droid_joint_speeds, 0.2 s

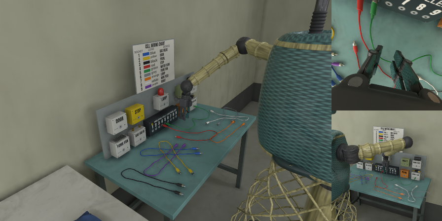R joints 99 41 54 101 -93 -57 61, 751 -206 115, 8 0 -100, -1 -100 -1, 32. Torso joints 756. Base. Camera -26 971 775, 58 -71 -40, -79 -61 -3

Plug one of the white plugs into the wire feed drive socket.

[0.11, 0.47, -0.13, 0.21, -0.07, 0.00, -0.10, 0.72, 0.007, 0.000, 0.000, 0.00]
